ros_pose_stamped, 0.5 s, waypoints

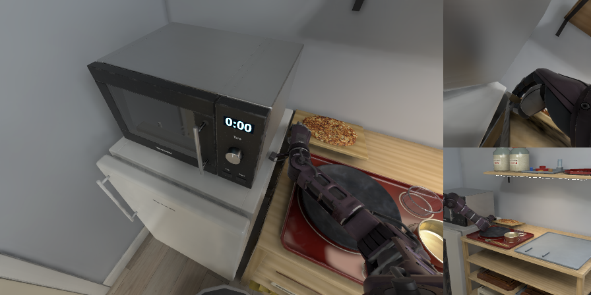R 608 -366 860, 72 -23 -65, 56 -37 74, 14, tips 11 27 102, 16 51 104, 3 55 104, -10 55 101, -23 57 92. Base. Head -10 48. Camera 128 -16 1381, 65 -11 -75, -17 -98 0
pose: {position: {x: 0.6080, y: -0.3663, z: 0.8603}, orientation: {x: 0.782, y: 0.465, z: 0.275, w: 0.312}}
gripper: {position: 0.0138}
thumb: {thumb_x: 0.0114, thumb_y: 0.0270, thumb_z: 0.1021}
index: {index_x: 0.0162, index_y: 0.0514, index_z: 0.1044}
middle: {middle_x: 0.0032, middle_y: 0.0554, middle_z: 0.1040}
ring: {ring_x: -0.0102, ring_y: 0.0546, ring_z: 0.1013}
little: {little_x: -0.0228, little_y: 0.0567, little_z: 0.0918}
base: {forward: 0.0000, left: 0.0000, turn_left: 0.000}
head: {pan: -0.175, tilt: 0.846}

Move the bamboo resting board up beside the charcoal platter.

pose: {position: {x: 0.5864, y: -0.3641, z: 0.8612}, orientation: {x: 0.785, y: 0.471, z: 0.270, w: 0.299}}
gripper: {position: 0.0000}
thumb: {thumb_x: 0.0169, thumb_y: 0.0560, thumb_z: 0.0880}
index: {index_x: 0.0169, index_y: 0.0284, index_z: 0.0934}
middle: {middle_x: 0.0033, middle_y: 0.0472, middle_z: 0.1009}
ring: {ring_x: -0.0101, ring_y: 0.0484, ring_z: 0.0993}
little: {little_x: -0.0229, little_y: 0.0544, little_z: 0.0918}
